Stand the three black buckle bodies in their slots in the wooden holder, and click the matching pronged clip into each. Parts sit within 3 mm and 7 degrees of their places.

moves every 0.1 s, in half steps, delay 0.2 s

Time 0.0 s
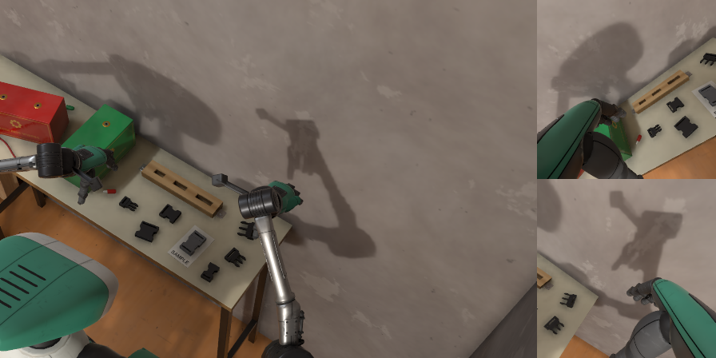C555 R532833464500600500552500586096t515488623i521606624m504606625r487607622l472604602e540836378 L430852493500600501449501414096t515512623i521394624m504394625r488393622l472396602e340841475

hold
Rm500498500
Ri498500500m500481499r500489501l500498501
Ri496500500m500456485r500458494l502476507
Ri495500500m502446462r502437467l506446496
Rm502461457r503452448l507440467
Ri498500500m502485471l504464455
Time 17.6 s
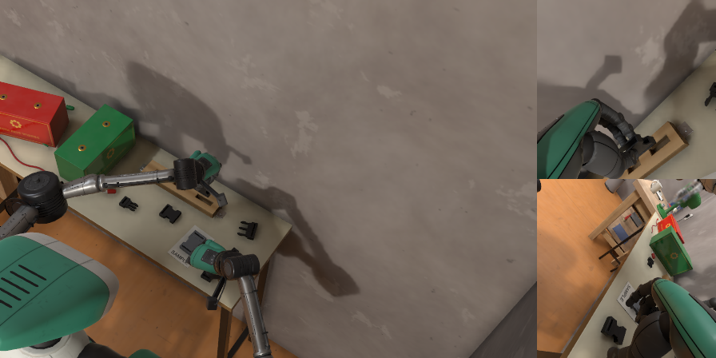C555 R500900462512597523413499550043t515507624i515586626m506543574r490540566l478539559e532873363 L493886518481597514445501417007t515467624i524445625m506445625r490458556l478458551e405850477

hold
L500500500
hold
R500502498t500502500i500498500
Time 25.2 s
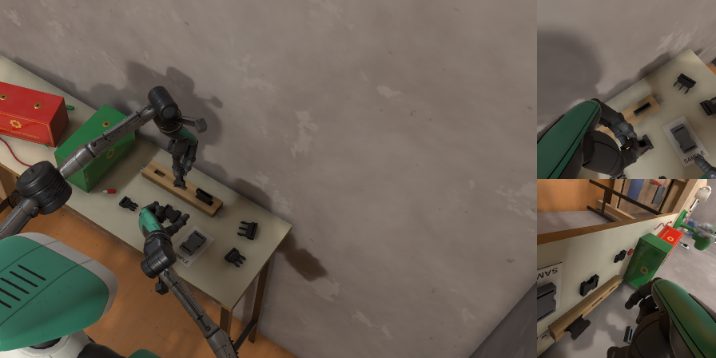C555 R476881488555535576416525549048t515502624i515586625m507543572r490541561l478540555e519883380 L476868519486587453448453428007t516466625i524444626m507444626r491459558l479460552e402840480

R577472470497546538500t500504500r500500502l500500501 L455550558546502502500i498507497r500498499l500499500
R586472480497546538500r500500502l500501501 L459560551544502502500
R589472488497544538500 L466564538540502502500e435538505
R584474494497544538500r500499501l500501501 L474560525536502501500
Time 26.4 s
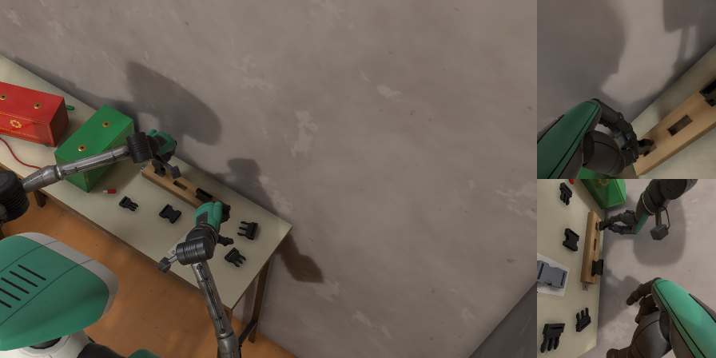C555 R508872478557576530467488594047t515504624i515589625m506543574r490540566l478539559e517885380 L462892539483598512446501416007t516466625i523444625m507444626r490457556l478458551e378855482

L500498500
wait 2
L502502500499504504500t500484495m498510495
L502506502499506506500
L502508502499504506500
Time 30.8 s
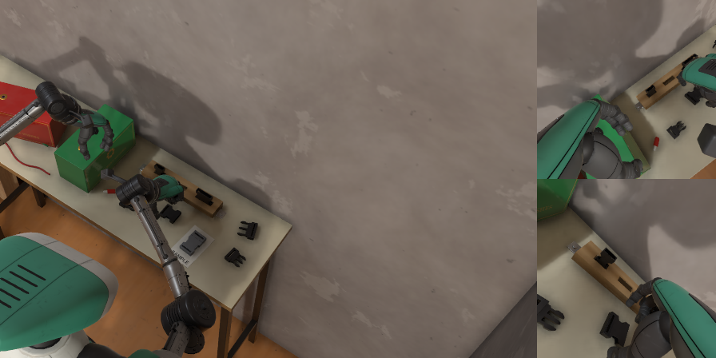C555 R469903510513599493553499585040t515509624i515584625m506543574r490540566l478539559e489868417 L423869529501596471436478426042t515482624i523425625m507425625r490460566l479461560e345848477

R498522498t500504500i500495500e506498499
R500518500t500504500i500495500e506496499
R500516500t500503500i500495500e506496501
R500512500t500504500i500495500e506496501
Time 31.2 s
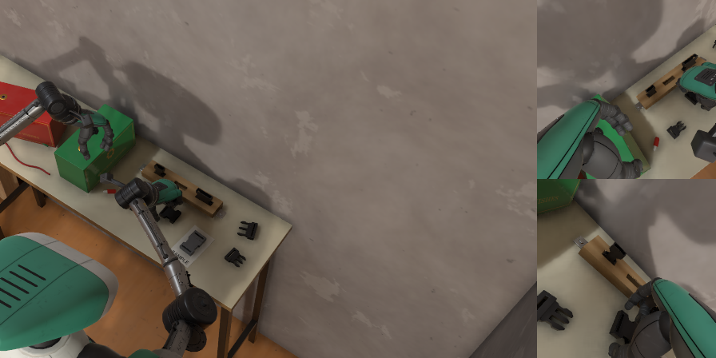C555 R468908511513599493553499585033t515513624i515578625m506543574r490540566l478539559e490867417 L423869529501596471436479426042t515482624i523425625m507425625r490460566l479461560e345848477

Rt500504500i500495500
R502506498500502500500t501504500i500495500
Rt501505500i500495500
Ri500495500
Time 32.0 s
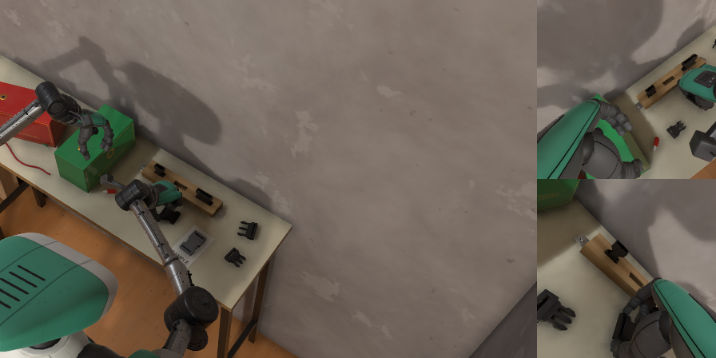C555 R468908511512599494554499584024t514518625i515570626m506543574r490540566l478539559e490866418 L423869529501596471436479426042t515482624i523425625m507425625r490460566l479461560e345848477

R500504498t501510498i501489497m500500498r500500498l501501499
R501492496498498498500t501516497i502483495m500500497r500500497l501500497e510488503
R501478496499494494500t501517497i502483495m500500497r500500497l501500497e517474506
R503466496498482484500t501518496i503482495m500500497r500500497e525458510
R501464496496470471500t501516497i502485496m500500497r500500497l501500498e527450510
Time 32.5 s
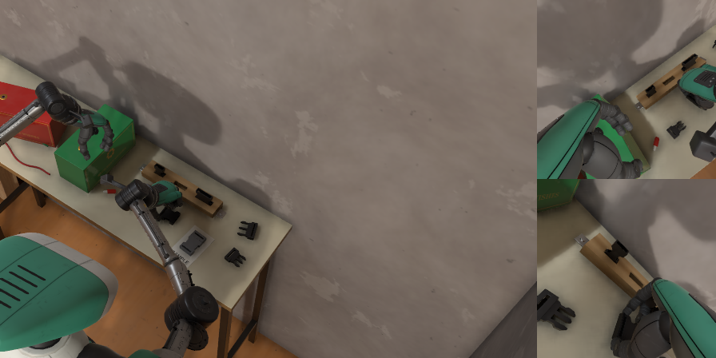C555 R468907510513599493553498585022t515519624i515567626m507543572r490540564l479539557e492864418 L423869529501596471436478426042t515482624i523425625m507425625r490460566l479461560e345848477

R501466492495462463500t501511499i502490498m500500497r500500497l500500498e527456508
R503466490495458461500t500508499i501491498m500500497r500500497l500500498e526468502 L502500498
R506466489496456459500m500500497l500501498e529474496 L517494496496500497500
R510466487496456459500m500500497r500501498 L536490491494500497500
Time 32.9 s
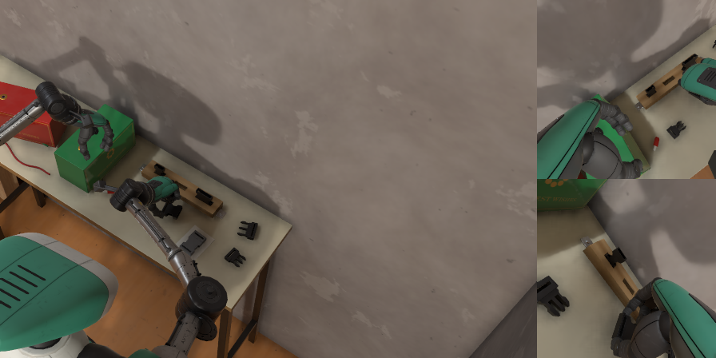C555 R469900510535594496532492594022t515519625i515568626m507543568r490540560l479539555e497856420 L423869529501596471436478426042t515482624i523425625m507425625r490460566l479461560e345848477

R510472485496456459500t501509499m500501498l500501499 L555488485494502497500
R512472486496458459500 L569484483496502497500e548494519
R512474486496458459500r499502499l500501499 L577482483496500497500
R512476484496456459500 L581482481496500497500
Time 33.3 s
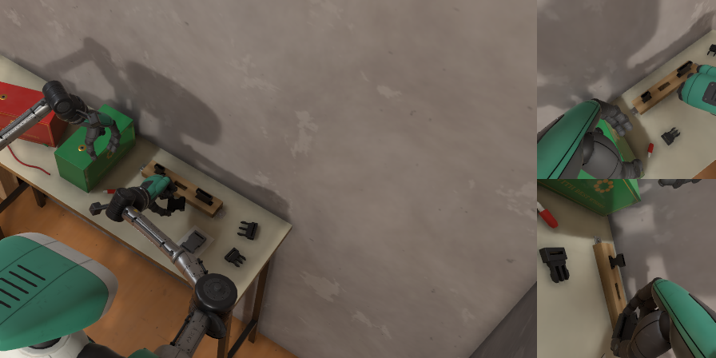C555 R472893508560580509499490599023t515518625i515568626m507544565r490541558l479540553e504851418 L431867527502595468435477427042t515482624i523425625m507425625r490460566l479461560e352848480

R514478484496456459500 L582484479496500499500
R516478484496458459500 L584484477496500499500
R516480486496458459500e539460479 L584482477496500497500
R516482486494456459500 L584486477
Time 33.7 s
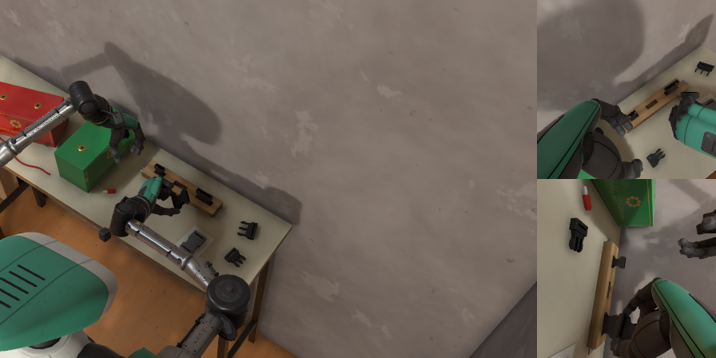C555 R475887505575560528467498594023t515518625i515568626m507544564r490542557l478541552e512845414 L447863523503594465435475428042t515482624i523425625m507425625r490460566l479461560e366847483

R516482488494456459500t500510498 L580486477498500498500
R514482488495458461500 L580488477496500497500
R512482490495458461500 L572492480496500497500
R511484493495458461500t500509499 L563496481496500497500
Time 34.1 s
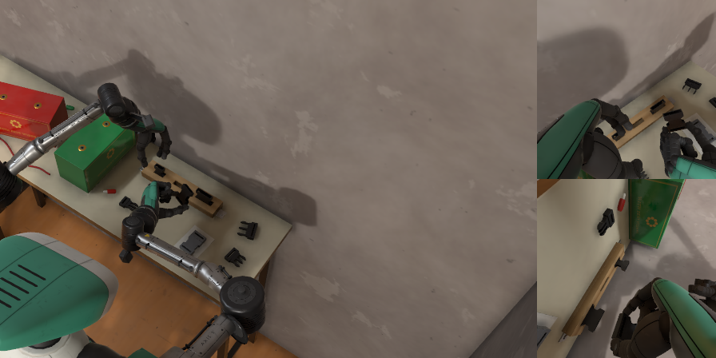C555 R479883504578538550442515580023t515518625i515568626m507544565r490542557l478541552e520837409 L464860519504593463434475429042t515482624i523425625m507425625r490460566l479461560e379845484

R511486495497462465500 L549500483
R508488497498470471500e517466480 L540502485498502498500
R504488501497478477500 L530506486498500498500
R502488502498484486500 L522510487498500498500
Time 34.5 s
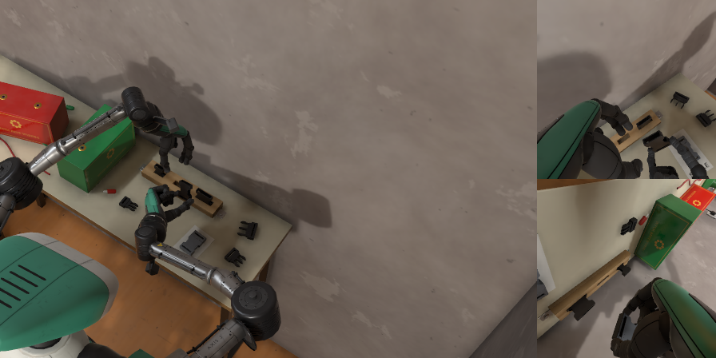C555 R480879503569520570428534561023t514518624i515568626m507544565r490542557l478541552e525831404 L477860515505592460434473430042t515482624i523425625m507425625r490460566l479461560e389844483

R500492502499490494500 L509510493498500498500
hold
hold
hold
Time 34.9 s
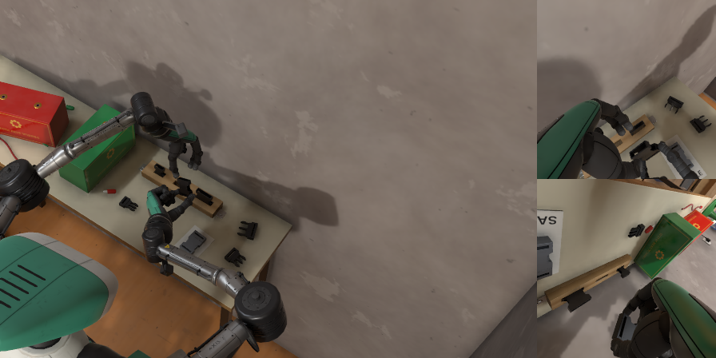C555 R480877504563515576426542553023t514518625i515568626m507544565r490542557l478541552e526828403 L481862513506591459433473431042t515482624i523425625m507425625r490460566l479461560e390845483

L497508495496498499500t500495500i500505500m500505500
L493518489492494497500e483510504
L496526487t500495500i500505500m500505500
L500526486t500496500i500505500m500505500
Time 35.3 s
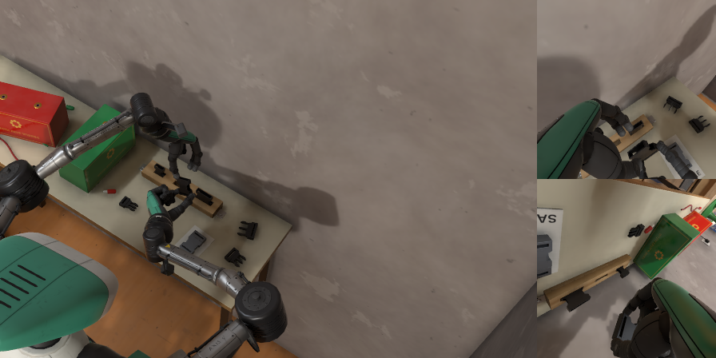C555 R481877504563515576426541553023t514518625i515568626m507544565r490542557l478541552e526828403 L480863512508590457434472430035t515479624i523428626m507429625r490460566l479461560e389846483

R500498500500500498500 L502522488t500496500i500505500m500505500
L501516490t500496500i500505500m500505500
R500500498 Lt500496500i500505500m500505500
Lt500495500i500506500m500505500
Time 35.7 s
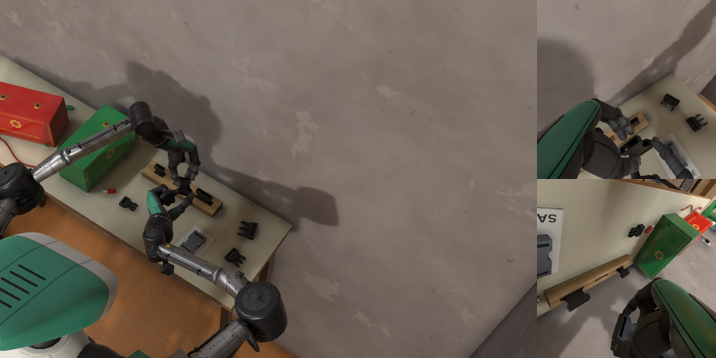C555 R481877504563514576426542553023t514518625i515568626m507544565r490542557l478541552e526828403 L480868510509589456434472430024t515474624i523434626m507435625r490460566l479461560e387849483

Lt500495500i500506500m500505500
Lt500495500i500506500m500505500
Lt500495500i500506500m500505500
Lt500495500i500506500m500505500
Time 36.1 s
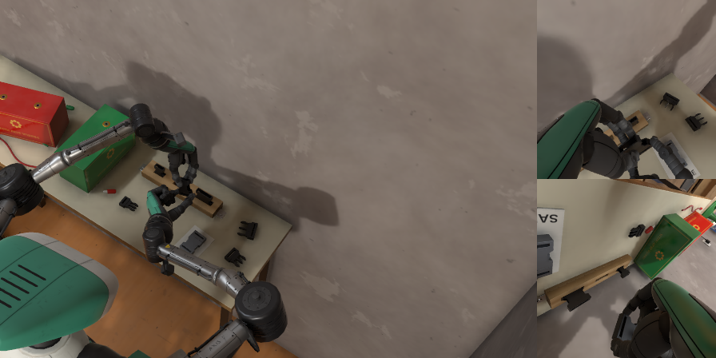C555 R481877504563514576426542553023t514518625i515568626m507544565r490542557l478541552e526828403 L480868510509589456434472430012t515468625i523442626m507441625r490460566l479461560e386849483

Lt500498499i500502499m500501499
Lt500492497i499504498m499502498r500500499l500500499
Lt501485495i499506497m499505497r500500497l500500497
Lt501483494i498508497m499507497
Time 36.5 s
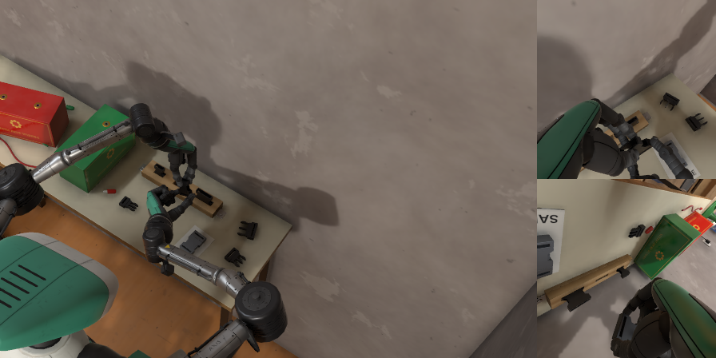C555 R481877504563514576426542553023t514518625i515568626m507544565r490542557l478541552e526828403 L480868510509589456434472430009t515467625i524444626m506443625r490460566l479461560e386849483

Rt500507499i501493499 Lr500500497l501500497
Rt500502500i500498500 Li498509497r500500497l501499497
R498500498t500499500i500501500 Lt502485495r500500497
R497500494t500499500 L500496502r500500497l500500498
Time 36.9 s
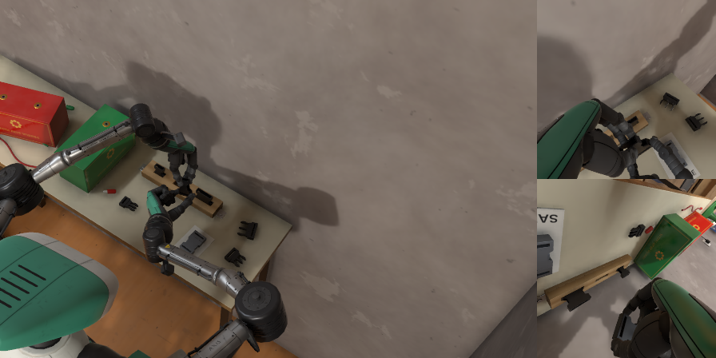C555 R481877504563514576426542553023t514518625i514568626m507544565r490542557l478541552e526828403 L480868510509589456434472430007t515466624i523444626m506443625r490460562l479461556e386849483

R495502489t500498500i500502500 L497492504r500500497l500500498
R490504482t500497500i500502500 L497482510
R486504474500502502500t500495500i500506500m500500502r500499501l500500501 L494474515
R483506465501506506500t501491500i501513500m500499505r500498503 L494470517502500500500r500499498l500499499
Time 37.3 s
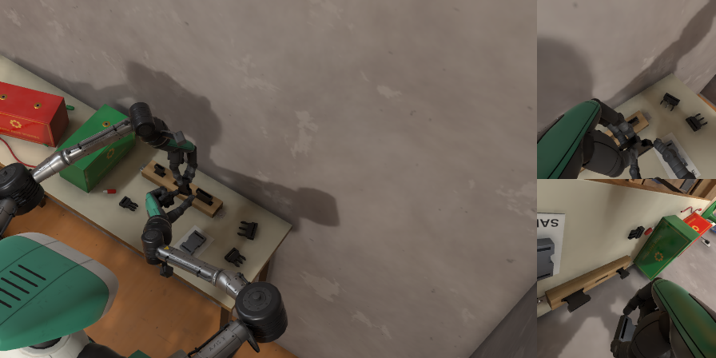C555 R479877502563514576426542553027t514516625i514571626m507544565r490542557l478541552e526828402 L480867511509589456434472430007t515466624i524444626m506443625r491460559l479460553e387848483

R485506462502514514500t501487500i501516500m500500506r500497504l501497503 L493474519506500503500
R493508463503526525500t501491500i500512499m500500506r500499506l501497504 L495480523513498506500
R501506468503536535500t501497499e497526504 L494490527519496507500r499499499l500499499
R510508471504542541500t500501500m499500503r500501503e498528502 L495506534525494510500
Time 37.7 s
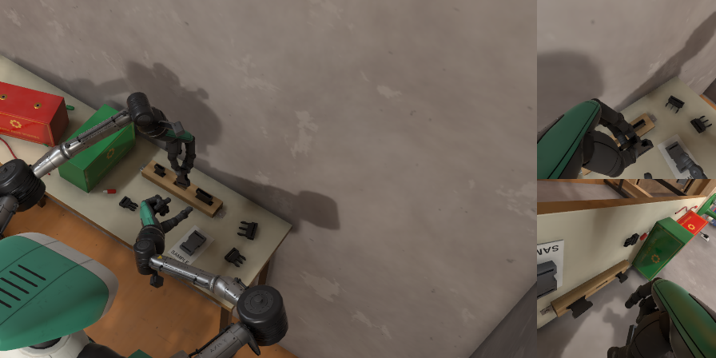C555 R477879494568520570428534560047t515503625i515587626m507544571r490539562l479539555e527832402 L479862515507591460435474428007t515466624i524444626m506443625r491459557l479459552e388844483

R518506474506544545500r500500502l500500502e503530496 L493526535529494512500
R530508476506546545500t500501500m500500501r500500502 L495544534531494512500r500498499
R535508479506546545500 L498556532529494510500
R541508482506544543500l500501501 L500562526527494510500
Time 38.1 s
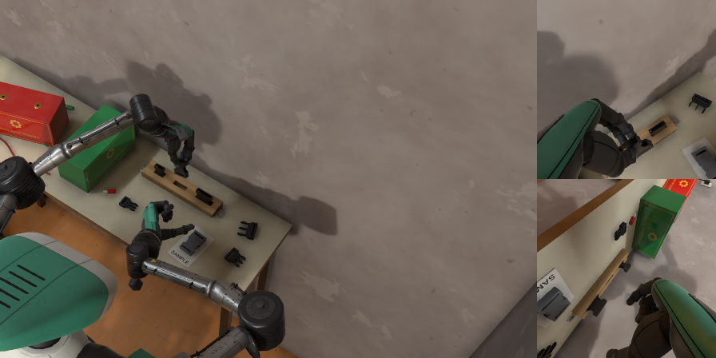C555 R481882488577541549443511581047t515504625i515589625m506544574r490540565l479538558e527838401 L477866523501598478440483422007t515466624i524444626m506443625r490458556l478459551e388844483

R547510482506544543500 L499566522525494510500
R551512483506544543500 L500560514523496507500
R555512485506546545500l501500501e516518472 L499552510519496507500
R556512488506546545500 L499544506515496506500
